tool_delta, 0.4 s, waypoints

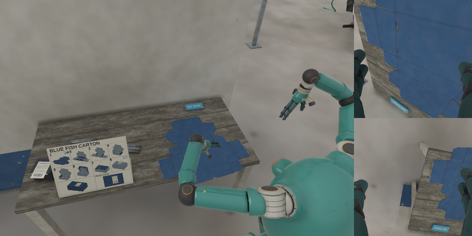R 653 833 933, 0 100 -1, -89 -1 -46, 126, tips 0 -75 146, 12 74 147, -12 74 147. L 204 1086 856, 38 85 37, -82 49 -30, 126, tips 0 75 145, 12 -74 147, -12 -74 147. Base. Camera 1236, 1 69 73, 100 -2 0

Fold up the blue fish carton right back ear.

R500500500500500500500 L500500500 B517567483
